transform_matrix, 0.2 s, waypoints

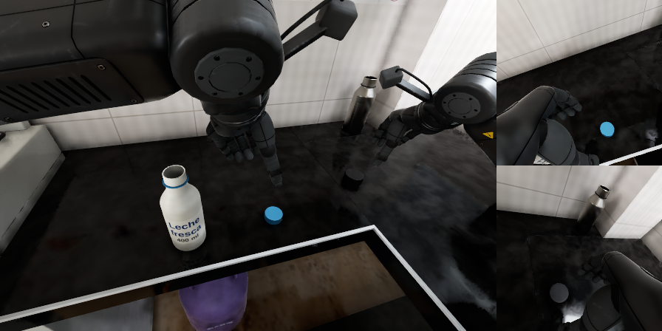R 457 -435 137, 16 13 -98, 76 -65 4, 79, tips 15 0 124, 21 94 126, 4 94 125, -12 95 122, -28 96 107. L 395 -128 200, -7 -35 -93, -99 -9 11, 72, tips 15 -4 125, 21 -90 126, 4 -90 125, -12 -91 122, -27 -91 108. Camera 144 -27 407, 75 -23 -62, -26 -96 3
right matrix: 0.632 0.758 0.162 0.457 0.748 -0.651 0.130 -0.435 0.204 0.039 -0.978 0.137; gripper: 0.079; thumb: 0.015 0.000 0.124; index: 0.021 0.094 0.126; middle: 0.004 0.094 0.125; ring: -0.012 0.095 0.122; little: -0.028 0.096 0.107
left matrix: 0.124 -0.990 -0.074 0.395 -0.932 -0.091 -0.350 -0.128 0.340 0.113 -0.934 0.200; gripper: 0.072; thumb: 0.015 -0.004 0.125; index: 0.021 -0.090 0.126; middle: 0.004 -0.090 0.125; ring: -0.012 -0.091 0.122; little: -0.027 -0.091 0.108

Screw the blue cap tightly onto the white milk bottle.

right matrix: 0.554 0.830 0.063 0.485 0.829 -0.557 0.051 -0.441 0.077 0.024 -0.997 0.108
left matrix: 0.072 -0.996 -0.047 0.410 -0.978 -0.061 -0.202 -0.152 0.198 0.061 -0.978 0.153; thumb: 0.015 -0.003 0.125; middle: 0.004 -0.091 0.125; ring: -0.013 -0.091 0.122; little: -0.027 -0.092 0.108
